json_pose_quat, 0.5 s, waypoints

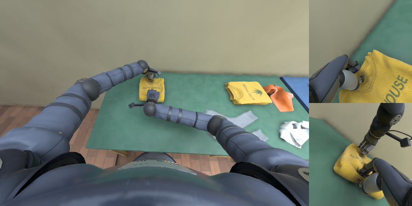R 521 49 820, 34 0 -94, 94 -1 34, 1, tips 16 43 122, 20 60 125, 4 58 124, -13 56 122, -28 57 110. L 691 54 816, -4 2 -100, -94 35 5, 0, tips 17 -46 121, 21 -59 125, 4 -56 124, -12 -55 121, -28 -57 109. Base. Head 3 58. Camera 118 4 1409, 53 3 -85, 5 -100 0
{"right": {"position": [0.521, 0.049, 0.820], "rotation": [0.122, 0.700, 0.693, 0.121], "gripper": 0.001, "thumb": [0.016, 0.043, 0.122], "index": [0.020, 0.060, 0.125], "middle": [0.004, 0.058, 0.124], "ring": [-0.013, 0.056, 0.122], "little": [-0.028, 0.057, 0.110]}, "left": {"position": [0.691, 0.054, 0.816], "rotation": [0.013, 0.571, -0.821, -0.020], "gripper": 0.000, "thumb": [0.017, -0.046, 0.121], "index": [0.021, -0.059, 0.125], "middle": [0.004, -0.056, 0.124], "ring": [-0.012, -0.055, 0.121], "little": [-0.028, -0.057, 0.109]}, "base": [0.000, 0.000, 0.000], "head": [0.052, 1.014]}

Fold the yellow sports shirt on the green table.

{"right": {"position": [0.520, 0.049, 0.836], "rotation": [0.121, 0.700, 0.693, 0.121], "gripper": 0.000, "thumb": [0.017, 0.056, 0.117], "index": [0.020, 0.048, 0.121], "middle": [0.004, 0.054, 0.123], "ring": [-0.013, 0.055, 0.121], "little": [-0.028, 0.056, 0.109]}, "left": {"position": [0.691, 0.054, 0.832], "rotation": [0.014, 0.571, -0.820, -0.020], "thumb": [0.017, -0.056, 0.116], "index": [0.020, -0.048, 0.121], "middle": [0.004, -0.053, 0.123], "ring": [-0.012, -0.053, 0.121], "little": [-0.028, -0.056, 0.109]}, "head": [0.049, 1.014]}
